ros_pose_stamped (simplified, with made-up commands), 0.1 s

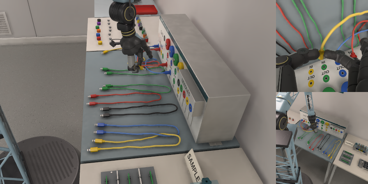R 578 -229 958, 26 -8 -96, 76 63 15, 9, tips 0 -18 158, 30 101 174, 0 14 160, -30 95 176. Camera 34 -1026 1566, 44 65 -62, 84 -54 3
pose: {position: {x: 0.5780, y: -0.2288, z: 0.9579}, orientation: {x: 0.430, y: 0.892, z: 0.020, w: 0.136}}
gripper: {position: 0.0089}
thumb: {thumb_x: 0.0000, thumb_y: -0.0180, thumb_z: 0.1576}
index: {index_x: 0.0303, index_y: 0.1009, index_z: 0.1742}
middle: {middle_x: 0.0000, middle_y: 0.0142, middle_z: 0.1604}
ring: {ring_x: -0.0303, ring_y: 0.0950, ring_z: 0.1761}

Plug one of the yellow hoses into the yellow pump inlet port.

pose: {position: {x: 0.5843, y: -0.2906, z: 0.9541}, orientation: {x: 0.261, y: 0.947, z: -0.012, w: 0.189}}
gripper: {position: 0.0000}
thumb: {thumb_x: 0.0000, thumb_y: 0.0039, thumb_z: 0.1424}
middle: {middle_x: 0.0000, middle_y: -0.0217, middle_z: 0.1312}
ring: {ring_x: -0.0303, ring_y: 0.0947, ring_z: 0.1763}
